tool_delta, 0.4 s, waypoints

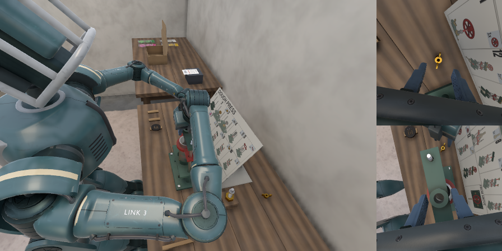R 22 490 511, -9 93 36, 97 0 24, 46. L 14 670 711, 0 100 -1, 90 0 -44, 50. Base. Camera 749, 4 67 74, 100 -5 0

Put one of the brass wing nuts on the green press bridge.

R505500486500500501500 L499499510 B500500500
